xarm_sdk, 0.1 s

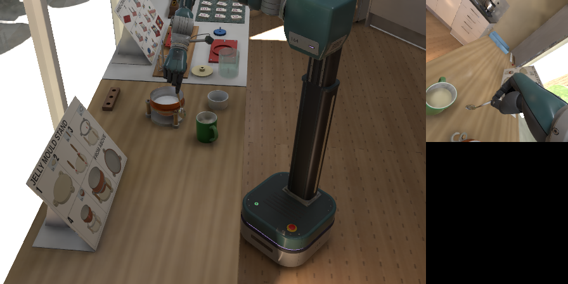R 544 -198 215, 21 3 -98, 74 65 18, 0, tips 16 42 125, 16 53 126, 6 45 62, -10 43 56, -22 42 51. Base. Camera 1513 922 1168, -56 -54 -63, -70 71 2
arm.set_servo_cartesian([544.0, -197.8, 214.7, 169.6, 6.5, 130.1])
arm.set_gripper_position(0)
arm.move_thumb(15.7, 41.5, 124.7)
arm.move_index(16.3, 52.8, 125.9)
arm.move_middle(6.3, 44.7, 62.4)
arm.move_ring(-10.0, 43.1, 55.8)
arm.move_little(-21.9, 42.0, 51.2)
base.move(0.0, 0.0, 0.0)

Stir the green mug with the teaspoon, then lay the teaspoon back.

arm.set_servo_cartesian([564.8, -222.9, 203.9, 169.5, 2.8, 121.1])
arm.set_gripper_position(3)
arm.move_thumb(20.2, 62.4, 115.8)
arm.move_index(21.3, 29.3, 115.1)
arm.move_middle(6.3, 44.8, 62.3)
arm.move_ring(-10.0, 43.3, 55.6)
arm.move_little(-21.5, 42.0, 51.3)
base.move(-0.1, -0.1, 0.0)
